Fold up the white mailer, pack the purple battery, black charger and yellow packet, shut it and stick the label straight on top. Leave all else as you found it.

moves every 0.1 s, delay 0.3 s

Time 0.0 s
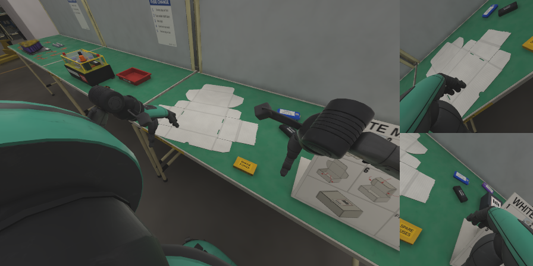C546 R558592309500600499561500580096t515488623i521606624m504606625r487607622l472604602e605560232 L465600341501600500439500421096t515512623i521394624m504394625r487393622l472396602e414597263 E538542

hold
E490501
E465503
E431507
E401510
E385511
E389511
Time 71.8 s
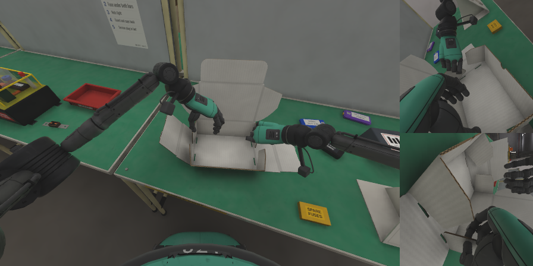C551 R557623340504578563400500507000t516540605i520554606m507545562r490543556l478542551e626553249 L506600332500600500400500504058t515489624i521417625m504417625r488416621l473415609e420575285 E500546

L446498499499494500500m500497500l500498500
L447500500499494500500l500497499
L447502500499494501500t500502500m500498500r500498500l500497499
L449507500499492501500t500504500i500496500m500496500r500496500l499495498
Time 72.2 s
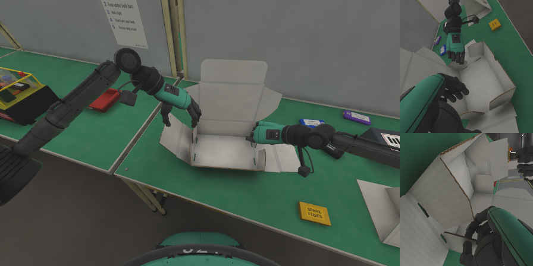C551 R557623340504578563400500507000t516540605i520554606m507545562r490543556l478542551e627553249 L485593331500600501400500496066t515494624i521413625m504413625r488412622l473411609e405571277 E500546

L454514499499489500500t500502500i500498500m500497500r500498500l500497499
L470526496500486500500t500505500i500495500m500495500r500495500l500495498
L486533494500485501500m500496500
L497524497500490501500
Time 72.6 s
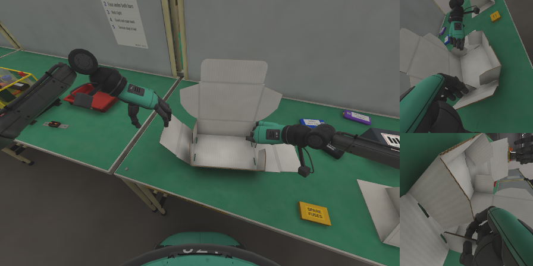C551 R557623340504578563400500507000t516540605i520554606m507545562r490543556l478542551e627553249 L463594330500600500401500485074t515498624i521409625m504409625r488408622l473408608e391567265 E500546

L500509500500496500500
hold
hold
hold
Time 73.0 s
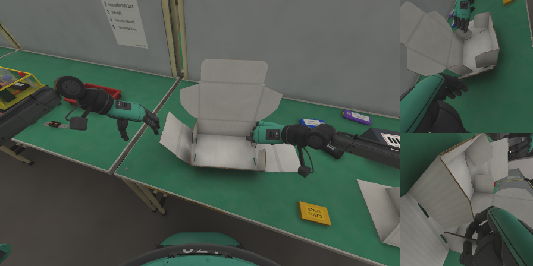C551 R557623340504578563400500507000t516540605i520554606m507545562r490543556l478542551e627553249 L454604328500600500406500467083t515502624i521404625m504404625r488403622l472403606e385566254 E500546

hold
hold
L500501501
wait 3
R499511497
R499515494
R500514495
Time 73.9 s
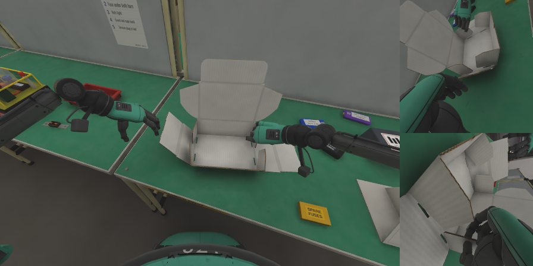C551 R557623340504578563400500507000t516540605i520554606m507545562r490543556l478542551e627553249 L454605328500600501406500467084t515503624i521404625m504404625r488403622l472403606e385565253 E500546

hold
hold
hold
Rt505520486i504481486 L507497500499497500500t500503500i500497500m500497500r500497500l500498499
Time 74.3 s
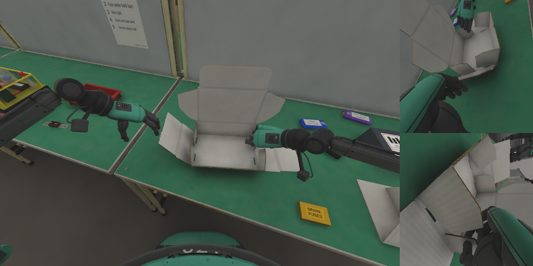C551 R557625338504578563400500507000t516540605i520554606m507545562r490543556l478542551e627554249 L454605328500600501406500467084t515503624i521404625m504404625r488403622l472403606e385565253 E500546

L514493497500494500500
L519492496500493500500t500505500i500495500m500495500r500495500l500496498
L520492495500493500500
L524491494500491500500
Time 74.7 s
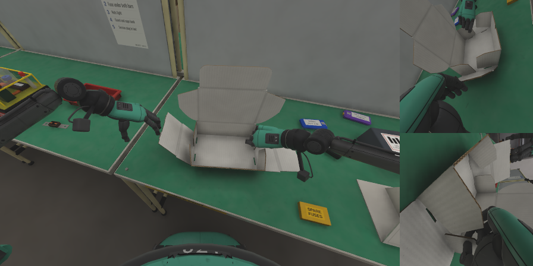C551 R557625338504578563400500507000t516540605i519554606m507545562r490543556l478542551e627554248 L456604327500600500407500464087t515504624i521402625m504402625r488402622l473402606e385566254 E500546

L528491491500490500500
L529493489501488499500
L529495489502487497500
L528500488504486495500i499500500
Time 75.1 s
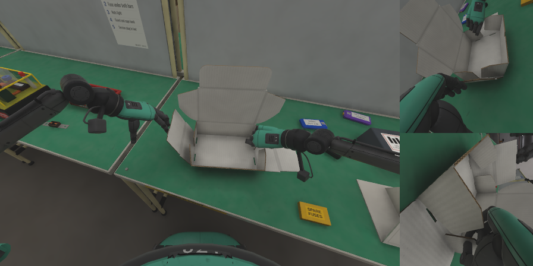C551 R557625338504578563400500507000t516540605i519554606m507545562r490543556l478542551e627554248 L465600325500600500412500453095t515508624i521399625m504398625r488398622l472399604e386566255 E500546

L525503488505485493500
L523506489507485492500
L522508491508485492500
L521510492508485493500
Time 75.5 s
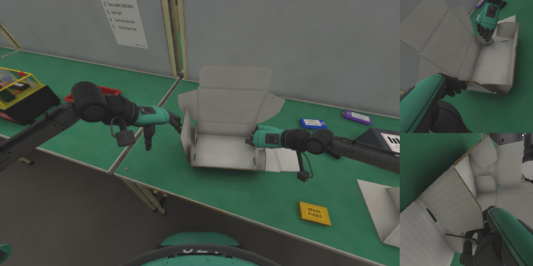C551 R556625338504578563400500507000t516540605i519554606m507545562r490543556l478542551e627554248 L477598319505600505423507437095t515508624i521399625m504398625r488398622l472399604e388569256 E500546

L520511493508486493500i501499500
L519512494509486494500
L519513494510486494500
L518513496510485495500
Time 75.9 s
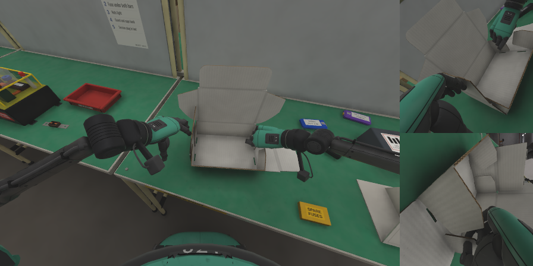C551 R557625338504578563400500507000t516540605i519554606m507545562r490543556l478542551e627554248 L487601315514597518440522423095t515508624i520399625m504398625r488398622l472399604e390576251 E500546

L517514497509485496500i501501500e527529482
L515514499509485497500
L513514500510485498500
L511515501510485498500i501501500
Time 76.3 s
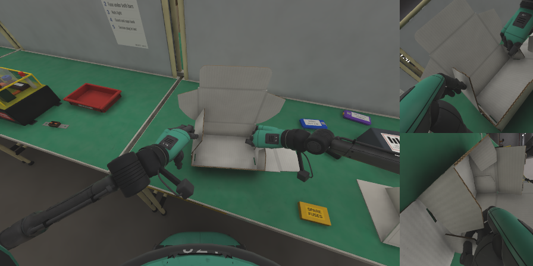C551 R557625338504578563400500507000t516540605i519554606m507545562r490543556l478542551e627554248 L494605313517593534461538416095t515508624i521398625m504398625r488398622l472399604e399589243 E500546

L511514503508486499500
L509510513502492500500
L505506522496499502500
Rt505520487i505481485 L502503524492501502500i501501501
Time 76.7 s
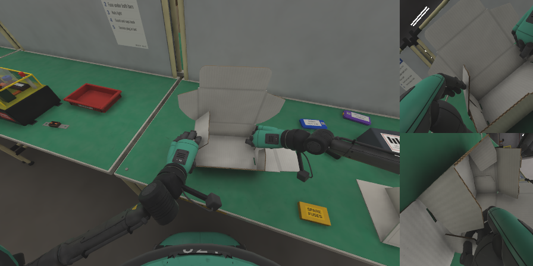C551 R557626338504578563400500507000t516540605i519554606m507545562r490543556l478542551e627554249 L499610313512586550482551416095t515508624i521397625m504398625r488398622l472399604e411600235 E500546

L501503519490501502500
L501503516489500502500
L501504515489500503500t500499500
L501505514489500503500
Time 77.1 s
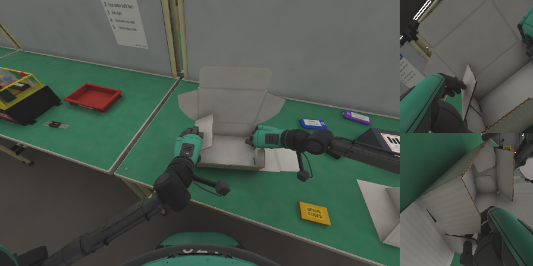C551 R557626338504578563400500507000t516540605i519554606m507545562r490543556l478542551e627554249 L501612320509589546485546413096t515509624i521398625m504398625r488398622l472399604e418603238 E500546

L501506512490499502500t500498500i501502500
L501508509491499502500
L500509508493500502500t501497501e504499511
L500511506494500501500
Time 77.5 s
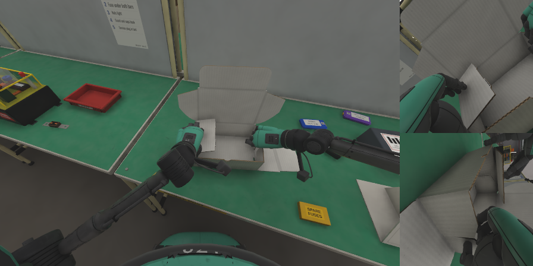C551 R557626338504578563400500507000t516540605i519554606m507545562r490543556l478542551e627554249 L501613325506595532483532407096t515509624i522398626m504398625r488398622l472399604e423604245 E500546

L499514506495499501500t501498501i499497500m501499501r500499500l500499500
L499517503494499501500t501501500i499494499m501497502r500496500l500497498
L499517501493499501500m500498502
Lt500502499r500499501
